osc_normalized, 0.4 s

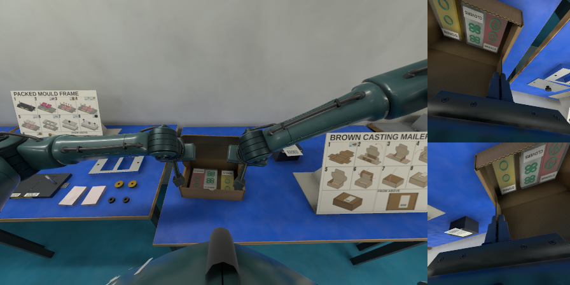R 467 -84 162, 55 -3 -83, 10 99 3, 2. L 472 129 162, 56 0 -83, -5 100 -3, 2. Base. Head 2 40. Camera 114 4 545, 76 3 -64, 4 -100 0

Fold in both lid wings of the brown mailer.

[-0.082, -0.002, -0.087, -0.035, -0.249, 0.059, 1.00, -0.082, 0.009, -0.087, 0.020, -0.247, -0.048, 0.98, 0.000, 0.000, 0.000, 0.000, 0.000]
